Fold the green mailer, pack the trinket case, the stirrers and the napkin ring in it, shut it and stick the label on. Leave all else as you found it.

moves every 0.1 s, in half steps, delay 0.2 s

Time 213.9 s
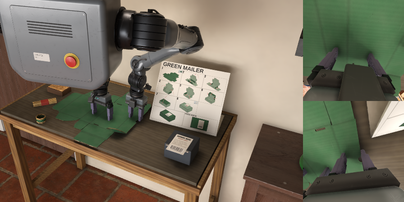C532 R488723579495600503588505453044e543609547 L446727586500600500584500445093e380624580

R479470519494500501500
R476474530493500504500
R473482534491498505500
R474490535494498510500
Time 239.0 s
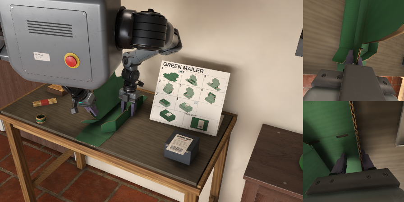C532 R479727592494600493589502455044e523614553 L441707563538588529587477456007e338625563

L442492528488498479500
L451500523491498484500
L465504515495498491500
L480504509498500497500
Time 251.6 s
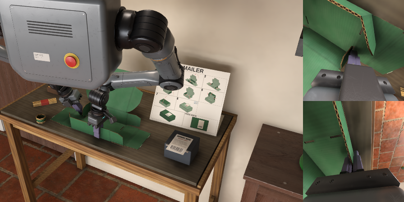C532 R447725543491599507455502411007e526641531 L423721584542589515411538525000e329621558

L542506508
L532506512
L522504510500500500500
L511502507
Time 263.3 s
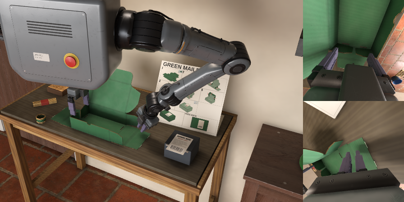C532 R499717548473587542562549439016e578609505 L421712578500600501455501411093e353614580

R523514528518480499500
R510506513509490500500
hold
hold
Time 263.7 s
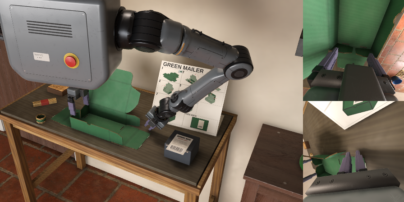C532 R505721557464579550574556464016e579611499 L421712578500600501455501411093e353614580

R501502497
hold
R502500503502498499484
R503502517504496500500
R504504539509490500500
R507506565513482499500
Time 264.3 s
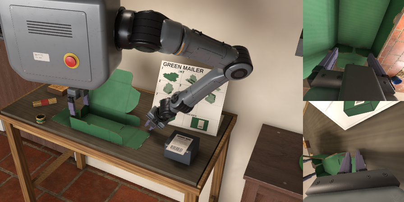C532 R505721558464579550575557465016e579611499 L421712578500600501455501411093e353614580

R502508577516480500500
R490508570516484500500
R473508550511488499500
R460508523
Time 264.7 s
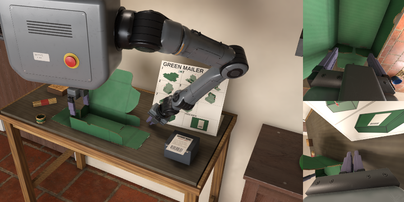C532 R506722571458574553578559480002e576613505 L421712578500600501455501411093e353614580

R457506497502500499500e483514519
R460504470
R465502455
R470502448497504499500
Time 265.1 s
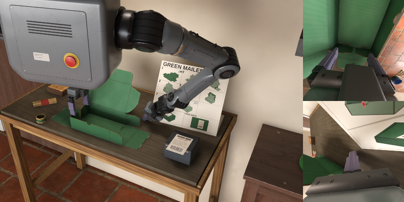C532 R498723578455571554579560487000e571617511 L421712578500600501455501411093e353614580

R474502446491508496500
R474502446485516495500
R470502451483522491500
R463502455481524490500
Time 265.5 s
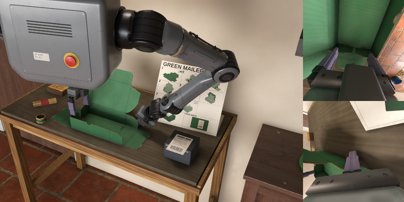C532 R491724567458573554580558483000e571619508 L421712578500600501455501411093e353614580

R455502466480526489500e473526525
R449502479480526489500
R445500492481526488500
R446500506484526488500
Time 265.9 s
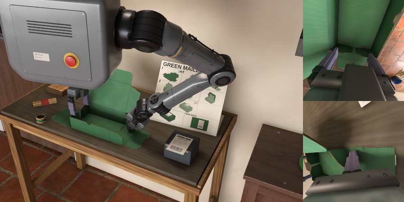C532 R483724558473583549578548461000e567624510 L421712578500600501455501411093e353614580

R451500519487524489500
R460500530491516492500
R470500536494508497500
R479502540497504499500
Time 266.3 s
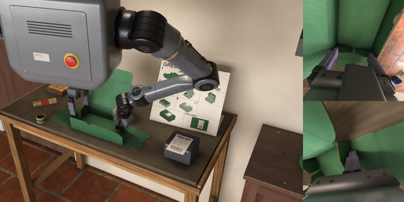C532 R471724560490590543572536441000e555634516 L421712578500600501455501411093e353614580

R489502536
R494500526
R498500513
hold
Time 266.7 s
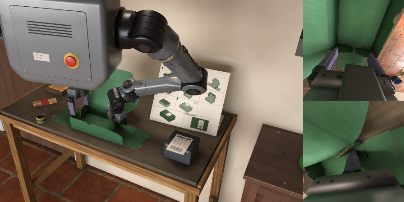C532 R466724568493591541570533437000e547639519 L421712578500600501455501411093e353614580

R499500503
R500500496
R506500483
R515500462
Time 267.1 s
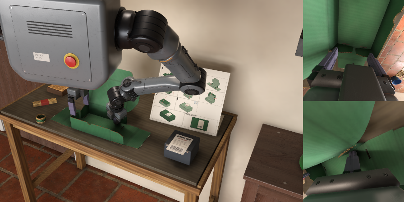C532 R466724569494591540570533437000e546639519 L421712578500600501456501410093e353614580

R528500445501496502500
R539500436499494503500
R548498431497494502500
R546498423488496500500
